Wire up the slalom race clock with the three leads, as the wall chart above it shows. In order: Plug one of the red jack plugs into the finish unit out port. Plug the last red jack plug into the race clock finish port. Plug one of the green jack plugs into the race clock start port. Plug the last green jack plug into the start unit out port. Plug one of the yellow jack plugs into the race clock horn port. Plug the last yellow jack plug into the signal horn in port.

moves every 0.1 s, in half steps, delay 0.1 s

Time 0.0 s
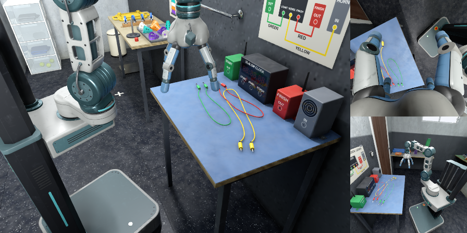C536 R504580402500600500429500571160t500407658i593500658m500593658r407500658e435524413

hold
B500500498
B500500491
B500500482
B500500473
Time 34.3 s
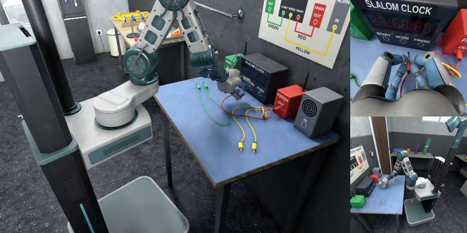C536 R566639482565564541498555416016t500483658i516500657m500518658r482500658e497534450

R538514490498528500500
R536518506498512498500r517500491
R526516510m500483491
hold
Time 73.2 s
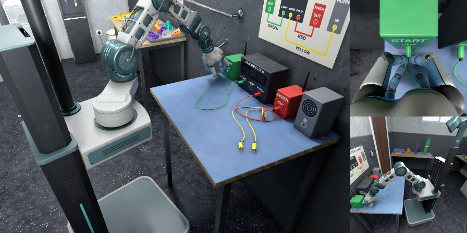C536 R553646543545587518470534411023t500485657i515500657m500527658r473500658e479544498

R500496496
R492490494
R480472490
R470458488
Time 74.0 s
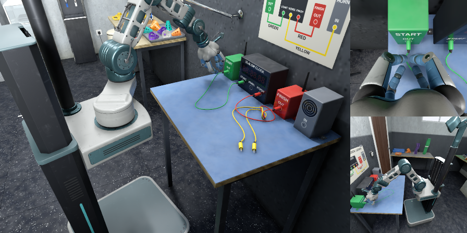C536 R546636540547586519470536412024t500483658i516500658m500527658r473500658e470537493

R502500498
hold
hold
hold
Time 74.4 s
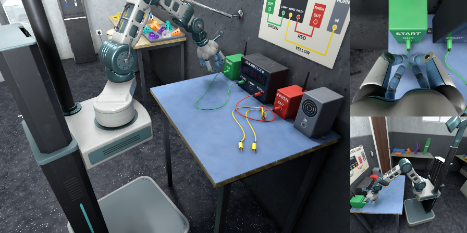C536 R546636540546587519470536412024t500483658i516500658m500527658r473500658e470537493

R508496482490492498500t500490500i510500500
R518490460480482496500
R530486434466470494500
R537482414456460494500
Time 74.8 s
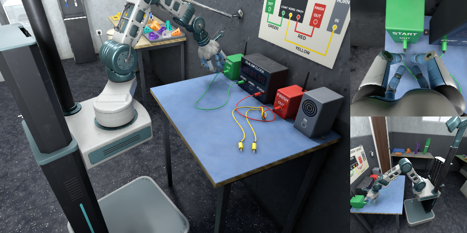C536 R549635534547587514479527406032t500475658i524500658m500527658r473500658e471536490

R543482398448452496500e512496480
R545482384442450498500e516496480
R539482380440446504500
R539486378440446510500
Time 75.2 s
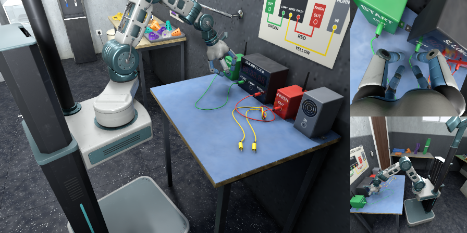C536 R556631514547588499509494401034t500473658i526500658m500527658r473500658e473535487

R537488378442446514500
R531492378442446518500
R527496378444446526500
R525498380446446530500
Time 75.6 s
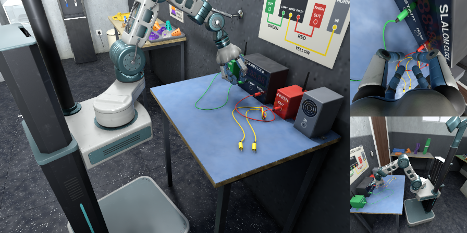C536 R564629484541588476554455429034t500473658i526500658m500527658r473500658e482533480

R523500380450446536500
R519504382452448540500
R515510384456448544500
R511514388460448548500
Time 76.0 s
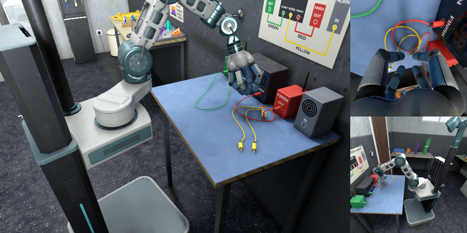C536 R568629457530586459587458474034t500473658i526500658m500527658r473500658e493535474

R507516390464448552500
R505520394468450556500
R503524398474452560500
R501528404478452562500
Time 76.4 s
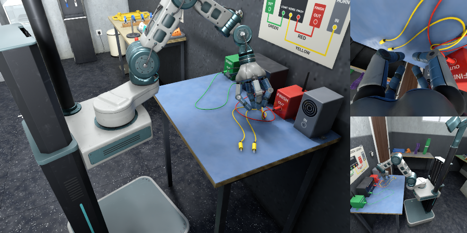C536 R569633434513583447599495516034t500473658i526500658m500527658r473500658e507539467

R501530414484456558500
R500530428490462552500
R498524448494472540500
R498514466496480528500
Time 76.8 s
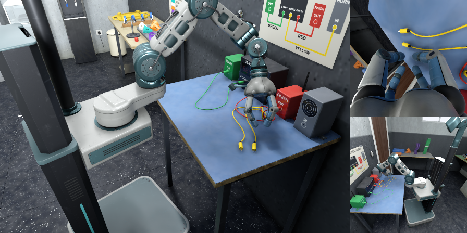C536 R569638418498581441585532541034t500473658i526500658m500527658r473500658e517544461

R500506484496490514500
hold
R500502500500500500500
hold
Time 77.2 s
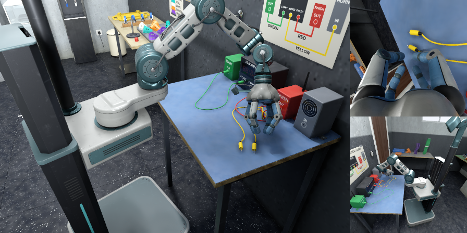C536 R569640413493579439576544548034t500473658i526500658m500527658r473500658e522547459

hold
R496504496496506500500
R492508492490510502500
R488512488486514502500
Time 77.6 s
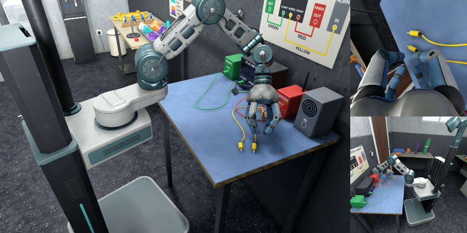C536 R568641412491578437577545545034t500473658i526500658m500527658r473500658e522547459

R486514486486518502500
R486514484484518504500
R488514484484518504500
R488516486486516502500
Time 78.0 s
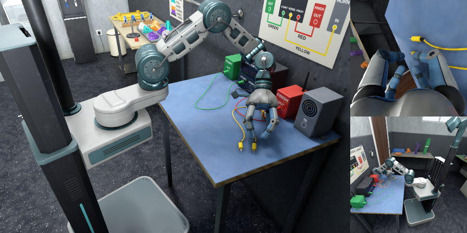C536 R565644409480569430581552528034t500473658i526500658m500527658r473500658e529557461

R488516486488514502500
R492520492492508502500
R496524496496504502500
R498522498
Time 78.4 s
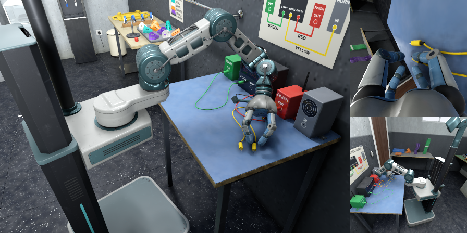C536 R563647407474565428582554519034t500473658i526500658m500527658r473500658e533562461

R500516500
R502508502
hold
R500502500t500500499i501500500
hold
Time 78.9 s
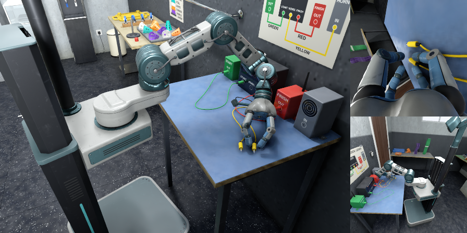C536 R563650407474564428582554519033t500473658i525500657m500525657r473500658e534565461

Rt500506500i495500500m500496500r506500500
R500502500t500505500
R500504500t500505500m500496500
R500504500t500506500i495500500m500496500r506500500
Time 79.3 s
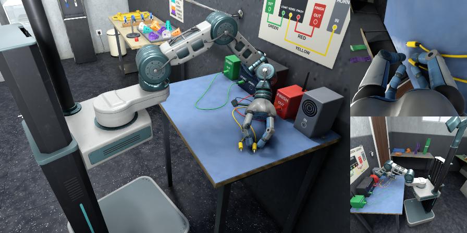C536 R563651407474564428582554519026t500478658i522500658m500523657r478500658e534565461

R500506500i501500500m500501500r506500500
Rt500505500i501500500r506500500
R500508498t500506500r506500500
Rt500505500r506500500
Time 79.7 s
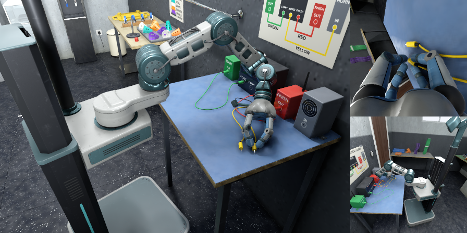C536 R563651407474564428582554519017t500484658i520500657m500521656r485500658e534566461

R500508500t500505500m500502501r506500500
Rt500506500r506500500
Rt500506499r506500499
Rt500503499i501500500r503500498
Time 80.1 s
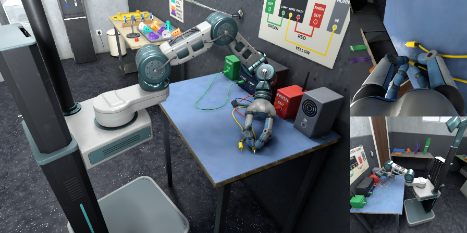C536 R563651407474564428582554518012t500489659i520500657m500521656r489500659e534566461

Rt500503497i497500499m500498499r507500496
Rt500503497
Rr506500497
Rt500500499i497500500m500498501r501500498
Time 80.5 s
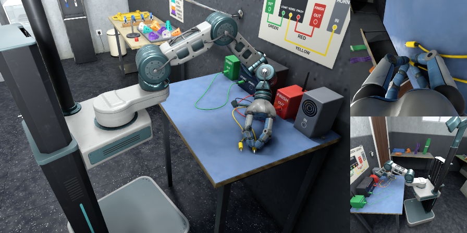C536 R563651407474564428582554519012t500489657i520500656m500520656r490500658e534566461

Rt500496500i497500501m500497501r496500499
Rt500494500r493500499
Rm500496501r494500500
Ri496500500
R500510498m500495500r499500500
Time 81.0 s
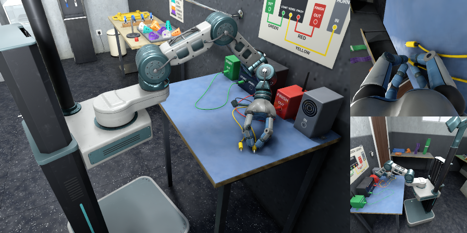C536 R563651407474564428582554519017t500484657i519500658m500520657r484500657e534566461

Rm500495500
R498508496i495500499m500494499
R498500496
R498488494i494500498m500493498
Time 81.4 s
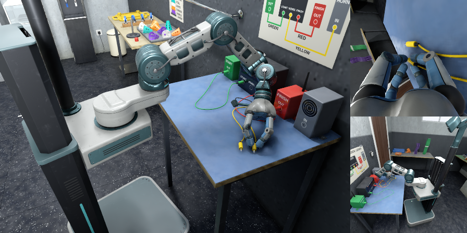C536 R563651407474564428582554519017t500483657i519500659m500519659r483500657e534566461

R496470494
R496458498i492500497m500491497
R496458500i491500496
R496466500m500490496
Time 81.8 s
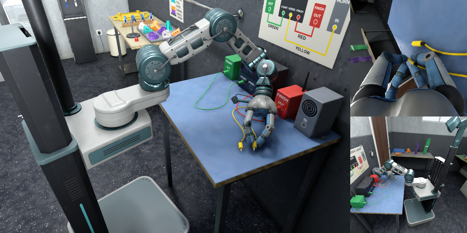C536 R562644407474564428582554519017t500483657i520500659m500520660r483500657e532560460

R498482500i490500495m500490495
Rm500489495
Ri489500495m500489494
Ri489500494m500489494
